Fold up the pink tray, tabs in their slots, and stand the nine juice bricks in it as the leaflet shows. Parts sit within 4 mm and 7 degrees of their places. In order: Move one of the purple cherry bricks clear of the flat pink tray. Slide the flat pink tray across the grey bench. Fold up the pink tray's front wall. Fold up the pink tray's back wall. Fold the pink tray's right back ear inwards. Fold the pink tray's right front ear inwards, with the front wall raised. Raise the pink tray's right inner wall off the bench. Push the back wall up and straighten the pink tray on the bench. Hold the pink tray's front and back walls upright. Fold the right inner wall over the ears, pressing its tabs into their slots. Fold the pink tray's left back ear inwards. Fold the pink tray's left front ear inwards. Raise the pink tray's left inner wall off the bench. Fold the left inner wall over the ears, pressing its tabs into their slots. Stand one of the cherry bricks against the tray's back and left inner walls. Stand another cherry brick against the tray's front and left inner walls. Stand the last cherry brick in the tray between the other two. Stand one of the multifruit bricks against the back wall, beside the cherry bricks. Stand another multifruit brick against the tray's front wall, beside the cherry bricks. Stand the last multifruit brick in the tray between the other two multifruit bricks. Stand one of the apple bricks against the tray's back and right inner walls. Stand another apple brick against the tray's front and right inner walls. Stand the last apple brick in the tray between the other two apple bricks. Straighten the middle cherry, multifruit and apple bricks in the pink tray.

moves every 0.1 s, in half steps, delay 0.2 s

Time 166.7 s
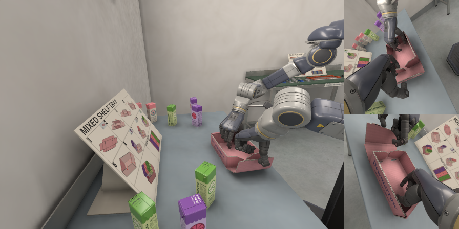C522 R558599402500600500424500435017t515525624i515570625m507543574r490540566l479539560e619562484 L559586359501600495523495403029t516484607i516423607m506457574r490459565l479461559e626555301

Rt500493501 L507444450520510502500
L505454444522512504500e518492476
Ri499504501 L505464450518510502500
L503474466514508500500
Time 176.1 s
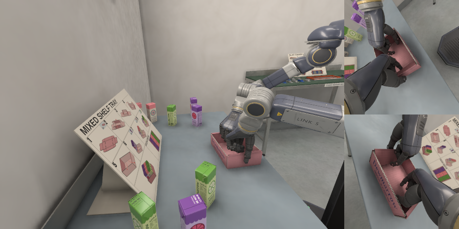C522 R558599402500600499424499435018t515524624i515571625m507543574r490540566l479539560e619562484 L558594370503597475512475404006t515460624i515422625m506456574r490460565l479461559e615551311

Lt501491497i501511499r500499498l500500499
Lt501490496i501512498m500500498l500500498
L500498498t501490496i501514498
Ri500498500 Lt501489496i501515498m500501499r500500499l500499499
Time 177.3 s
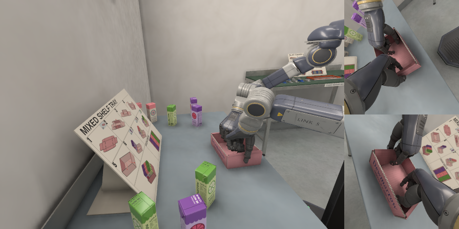C522 R558599402500600499424499435018t515524624i515570625m507543574r490540566l479539560e619562484 L558594370503597475512475404003t515458624i515424625m506456568r490459561l478460555e615551310

Lt502480491i503524494
hold
Rt501498501 Lt502478489i502526493m500500499r500500499l500499499
Lt503477489
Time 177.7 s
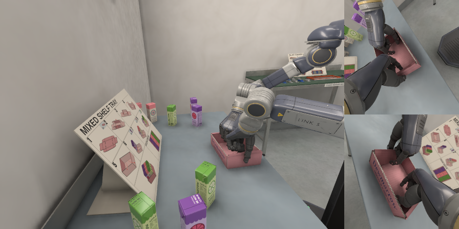C522 R558599402500600499424500435018t515524624i515570625m507543574r490540566l479539560e619562484 L558594370503597476512475404002t516457623i516425625m506456567r490458560l479460554e615551310

Lt503476488i503527492m500500499
Ri500498500 Lt503474488i504528492m500500499r499500499
L500498502t502484493i503518496r500500499
L500502504t500497499i500503500m500500501r500500501
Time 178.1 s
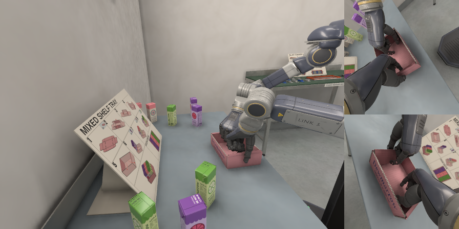C522 R558599402500600500424500435018t515524624i515570625m507543574r490540566l479539560e619562484 L558594370503597476512476404001t515457623i514426625m506456566r490458559l479459553e615551310

L500506506t500501500i500499500m500500501r500500501
Lt500502500i499497500
Ri501497500 Lt500502499i500496500
hold
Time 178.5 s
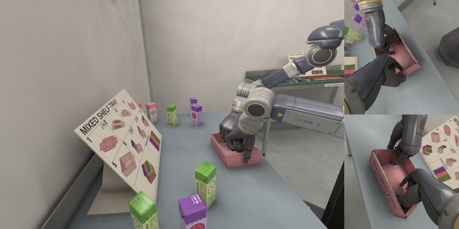C522 R558599402500600500424499435018t515524624i515570625m507543574r490540566l479539560e619562484 L558594370503597476512476404003t515459624i515425625m506456566r490458559l478459553e615551311

Li500498500
hold
Rt501498501 Li500499500
L500500500
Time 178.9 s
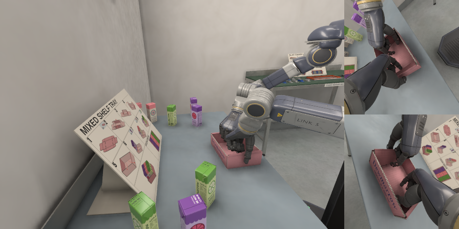C522 R558599402500600499424499435018t515524624i515570626m507543574r490540566l479539560e619562484 L558595371503597476512476404009t515463624i514421625m506456567r490458559l478459553e615551311

L500488500498500500500
L498476500496500500500t501499500
Ri500497500 L498470500496500500500i500502500
L500468500496500500500t500501500i501504500m500501507r500502507l500502506
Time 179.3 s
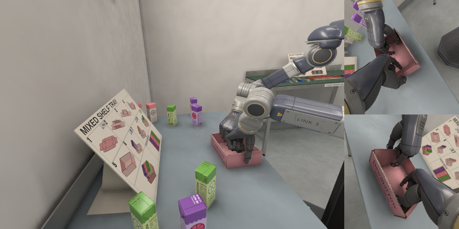C522 R558599402500600499424499435018t515524624i515570626m507543574r490540566l479539560e619562484 L558594371503597475512475404010t515463623i514419625m506456567r490458559l478459553e615551311

Rt500498501 L500476502t500496498i501508500m500501506r500501505l500502505
L500486504t501492497i502511499m500500501r500499500l500500501
L498492504t501493498i501507500m500500497r500500497l501499498
Li500503500r500500497
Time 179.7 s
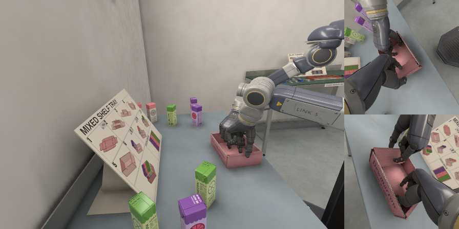C522 R558599402500600499424499435018t515524625i515570626m507543574r490540566l479539560e619562484 L558588371503596473512473405010t515464624i515422625m506457572r490460564l478461557e613547311

Lt500498500i499500500m500500497r500500497l501499498
Lt500500501i500499500
Li500498500m500499499r500499499l500500499
Ri500497499 L500504504m500500501r500500502l500501501
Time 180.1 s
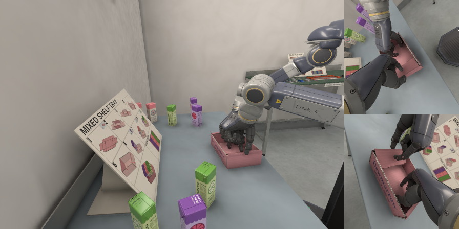C522 R558599402500600499424499435018t515524625i515570626m507543574r490540566l479539560e619562484 L558586371503596473512473405003t516460623i515428625m506457568r490459561l479460555e612547311

L500506506t499500500i500498500m500500503l500501502
L500510508m500500503r500501503l500501502
L498514510i500498500m500500503l500500502e496498504
Ri501499500 L498518510t500498500r500500502
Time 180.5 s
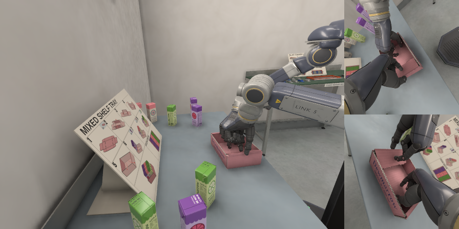C522 R558599402500600500424500435016t515525625i515568625m507543574r490540566l479539560e619562484 L558587371503596473512473405005t515462624i515426625m506456569r490459561l479460555e612547312

Rt501496500i501500500 L498518508l500500501
L500514506m500500501l501500501
L500510506r500500501
Ri500501501 Lt501494498m500500501
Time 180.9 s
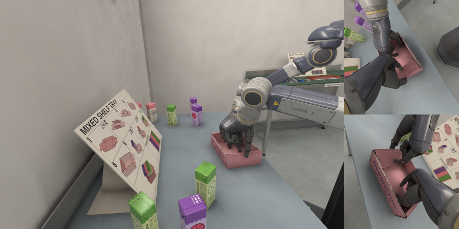C522 R558599402500600500424500435016t515525624i515568625m507543574r490540566l479539560e619562484 L557589373503596473512472405012t514468626i515424625m506456571r490459563l478460557e612547312

Ri500502501
L500504504
Ri500503501
Ri499504501 L500502504l500501501
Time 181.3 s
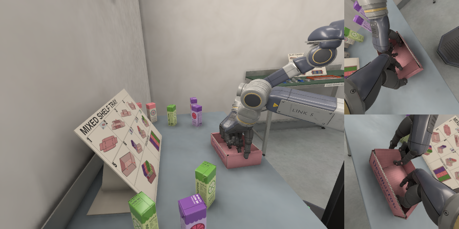C522 R558599402500600500424499435017t515524624i516567625m507543574r490540566l479539560e619562484 L557590373503596473512472405014t514469625i515424625m506457572r490459564l479460558e612547312

Rt500498502 L500490500506500500500
L500478496514500502500
Rt501498502i499505501 L500476498518500502500
L500484500518500502500
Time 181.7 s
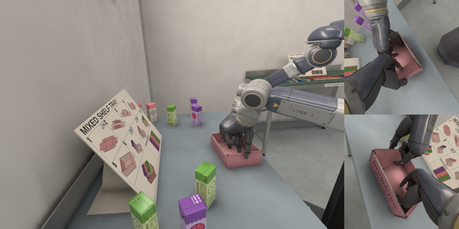C522 R558599402500600499424499435017t515524624i515568625m507543574r490540566l479539560e619562484 L557589373503597474512474404014t514469625i515424625m506456572r490459564l479461559e612548312

Rt501496501 L500492502
L500498502504500500500
Rt501495501i499505501 Lt500497500
hold
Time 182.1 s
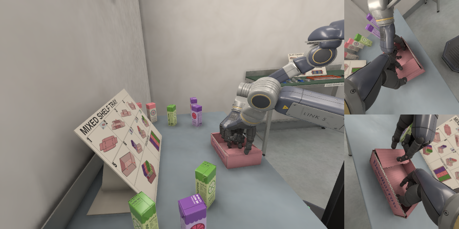C522 R558599402500600500424500435016t515526625i515569625m507543574r490540566l479539560e619562484 L558585373501599485512485402010t515465624i515424625m506456572r490459564l479461559e615550309

Rt501495501
hold
Rt501494501i499506501
hold
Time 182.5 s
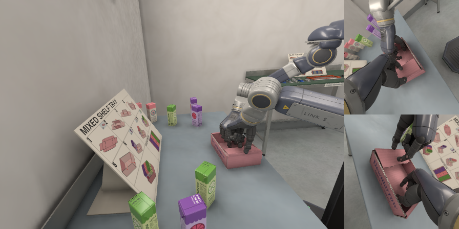C522 R558599402500600500424500435016t515525624i515568625m507543574r490540566l479539560e619562484 L558585373501599486512486402009t515464625i515424625m506456572r490459564l479461559e615550309

hold
Ri499507501 L498502498514500500500
Rt502493501 L500502496528500502500
L500502496534500505500
Ri500508501 L498504496534500505500
L498510502522500502500t500507500i500506501m500500502r500500502l500500501
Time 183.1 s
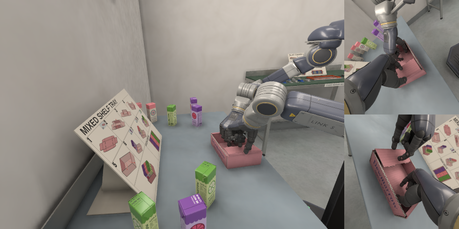C522 R558599402500600500424500435016t515525624i515568625m507543574r490540566l479539560e619562484 L558585373500600499512499401009t515464625i515424625m506456572r490459564l479461559e618554308

L498518508510500500500t500515499
Rt501493501i499509501 L498522512t500517499e504506502
Rt501492501 L500524510500502500500t500514499i500503499
L498514506498502500500t500508499
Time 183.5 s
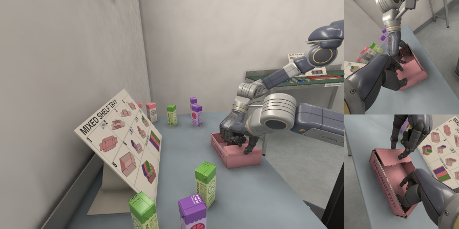C522 R558599402500600500424499435016t515525624i516568625m507543574r490540566l479539560e619562484 L557585373498599513512513402012t515469624i515428626m506457574r490459566l479461559e623559308

L500506504494500500500t500500501i499501499
Ri498510501 L500502502t500495501i499500500
L500500502498500500500t500493501
Ri498511501 Lt500493500
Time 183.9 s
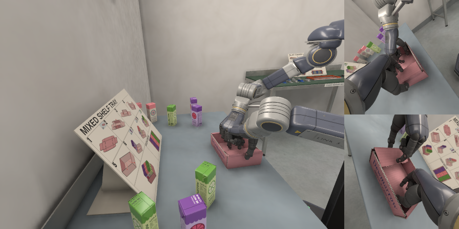C522 R558599402500600499424499435017t515524624i516568625m507543574r490540566l479539560e619562484 L557589375498599510512511401024t515483624i515431625m506457574r490459566l479461560e623559308

Lt500493500
hold
L500502500502500500500t501494499
Ri499511501 L500506492514500502500
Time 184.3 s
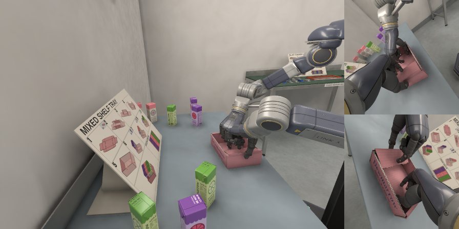C522 R558599402500600499424499435017t515524624i515569625m507543574r490540566l479539560e619562484 L557588375498599510512510401020t515479625i515430625m506457574r490459566l479461560e622559308

L500510484528500502500t501494499
L502514482532500502500t500495499
L502518482530500504500
L500518486526500502500
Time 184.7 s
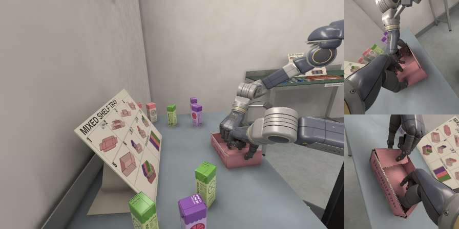C522 R558599402500600499424499435018t515525624i515570625m507543574r490540566l479539560e619562484 L557589373497598521512521403017t515475624i515430625m506457574r490459566l479461560e626563308

L500516490522500502500
Rt502492502i499508501 L500516500512500502500t500500501
L498520508t500502501i500501501
L498520510t500503501i500502501
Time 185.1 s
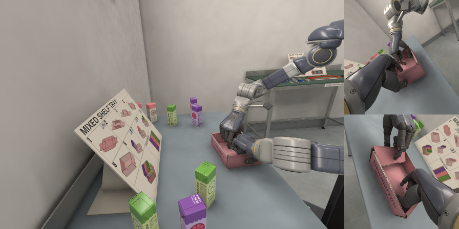C522 R558599402500600499424499435018t515524624i515571625m507543574r490540566l479539560e619562484 L558592371494591542511542410014t515472624i515429625m506456574r490459566l479461560e632569309

Ri499506501 L498524510t500503500
L498530512
L498534512m499500503
Ri499505501 L498538510i500500499
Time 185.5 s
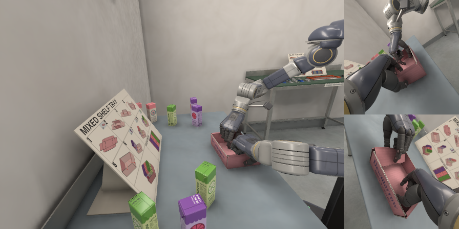C522 R558599402500600500424499435018t515525624i515572625m507543574r490540566l479539560e619562484 L557594372493590542510543410018t515476625i515430626m507456570r490459566l479461560e633570310

Ri499504501 L500542510m500500506
Rt502490502 Lt500497499m500501508
Ri500503501 Lt500495499i500499500m500502509
Ri500503501 L500540506m500503510r500501500
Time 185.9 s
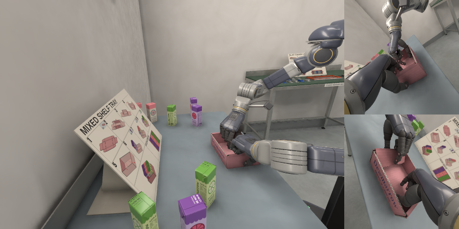C522 R559599402499600499424499435017t515525624i514572626m507543574r490540566l479539560e619562484 L557594374492590542510543410022t515480625i515431625m506453567r490459566l479461560e632571311

Rt502489502i500502501 Lt501494500m500503511
Lt501493500m500504511r499501500
Rt502489501i500502500 Lm499504512
Ri500502500 Lt501492499
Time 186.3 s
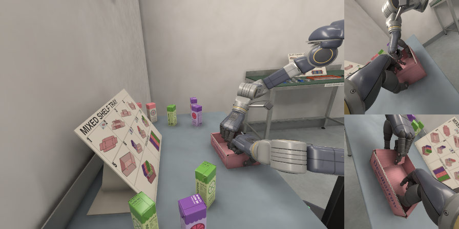C522 R558599402499600499424499435017t515525625i515571626m507543574r490540566l479539560e619562484 L557594374492591542510542410022t515480624i515430625m506454568r490460566l479461560e632571311

Rt502488501i500501500 Lm500503512r500499500
Lt501491499m500503512
Ri500501500 Lt501490499
Rt503488501 Lm500503512
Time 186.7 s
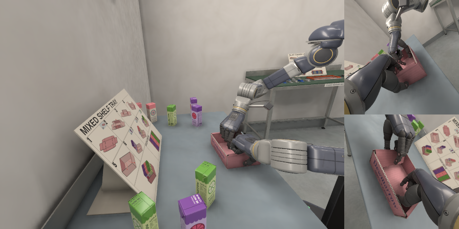C522 R558599402499600499424499435018t515525624i515571626m507543574r490540566l479539560e619562484 L557594374492591542510542410021t515479625i515430625m506455570r490460566l479461560e632571311

Ri501500500 Lt501489498
Lm500502512
Lt501488498
hold
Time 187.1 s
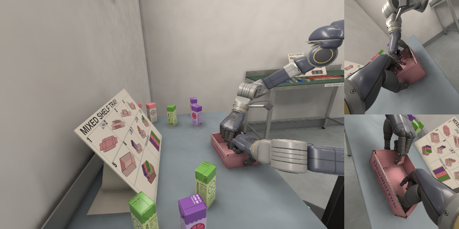C522 R558599402499600499424499435018t515524624i515571626m507543574r490540566l479539560e619562484 L557594374492591542510542410021t515479625i515430625m506456571r490460566l479461560e632571311

Ri500499500 Lt501488497m499502512
Lt501487497
hold
Ri500499499 Lt501486497
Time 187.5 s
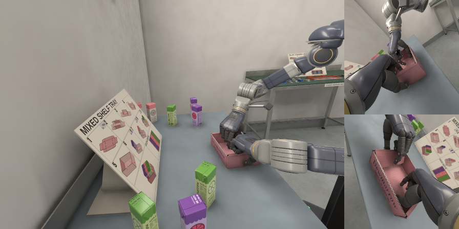C522 R558599402499600499424499435018t515524624i515571626m507543574r490540566l479539560e619562484 L557594374492591542510542410020t515479625i515430625m506456571r490460566l479461560e632571311

hold
Lm500503512
Rt503489502i500498500 Lt501485497
hold
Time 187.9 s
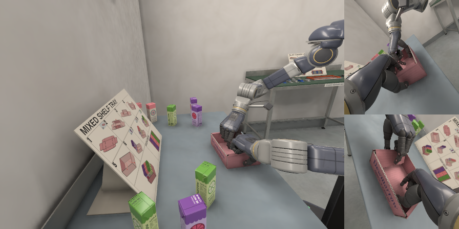C522 R558599402499600500424499435018t515524624i515571625m507543574r490540566l479539560e619562484 L557594374492591542510542410020t515478625i515430625m506456571r490460566l479461560e633571311

Lt501484497
hold
Ri500498500 Lt501483496
hold
Ri500497500
Lt501482496m500503511
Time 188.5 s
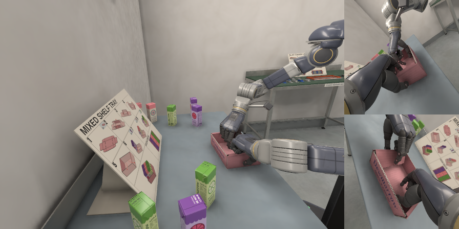C522 R558599402499600500424499435018t515525624i515571625m507543574r490540566l479539560e619562484 L557594374492591541510542410020t515478625i515430625m506457572r490460566l479461560e632571311

Ri501497500
hold
Lt501481496
hold
Lt501481495
Lt501480495
hold
hold
Ri500497500 Lt501480495
Rt503490502 Lt501479495
hold
Lt501479494m500504510
hold
Rt504490501 Lt501478494
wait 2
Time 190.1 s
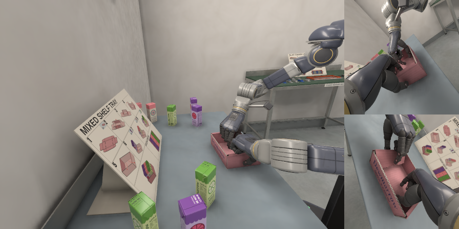C522 R558599402499600500424499435017t515524624i515570626m507543574r490540566l479539560e619562484 L557594373492591541510542410019t515478625i515430625m506457571r490460566l479461560e632571311

hold
Lt501477494
Lm499502512
L500540512498500492500t500491498i500505500m500500507e498502502
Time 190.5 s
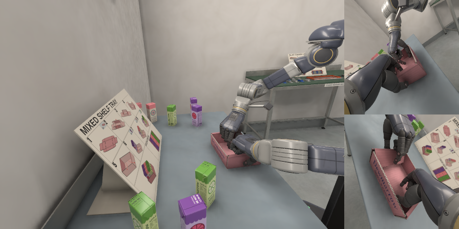C522 R558599402499600500424499435018t515524624i515570626m507543574r490540566l479539560e619562484 L557594373492591541510542410018t515478624i515430625m507458570r490460566l479461560e632571311

L498540514490500492500t500493499i500504499m500499504
Ri501497499 L498540514482502492500t502478495i503519495m500499502r500500498l500499498
L500538512478502492500t504464488i505530488m500500501r500500497l501500497
L500536508478500492500t505458483i506533484m500500499l501500497
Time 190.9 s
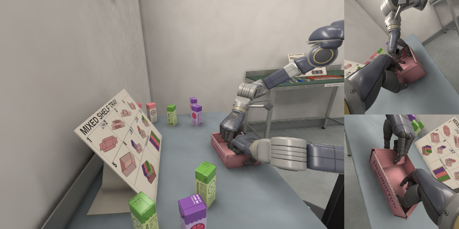C522 R558599402499600500424499435018t515524624i515570626m507543574r490540566l479539560e619563484 L557595373493593537511538408019t515478624i515432625m507456569r490460566l479461560e632569310

L500534508480500492500m500501500r500500497l501499497
Ri500499500 L500532506482500494500i503513492m500502501r500500497l501499497
L500532504484500494500i502511494m500502500r500500497
Ri500500501 L500532502488500494500r500500497l500500498
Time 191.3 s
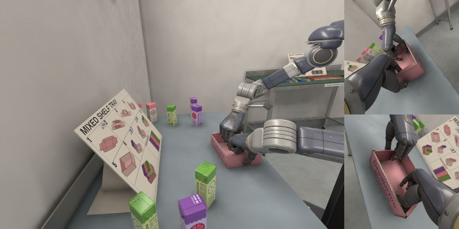C522 R558599402500600500424500435017t515524624i516568625m507543574r490540566l479539560e619562484 L557596374495598520511520403006t515474624i518455618m507452565r490460563l479461556e627565309

Rt504491502 L500530502494500494500m500502500r500499497l500500498
Ri499501500 Li502512493l500500498
Ri499502500 Lm500502500r500499498l500499498
Lr500499498
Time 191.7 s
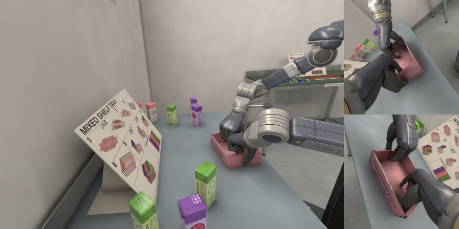C522 R558599402499600500424499435017t515524624i516567625m507543574r490540566l479539560e619562484 L557597373497600509512509401004t515472623i519454619m507452564r490460559l479460553e624562309

Ri499502501
Lr500499499l500499499
Rt503490502i499503501 L502530500r500499499
L502534498496500496500
Ri499504500 L502538496490500496500
L502542496490500496500
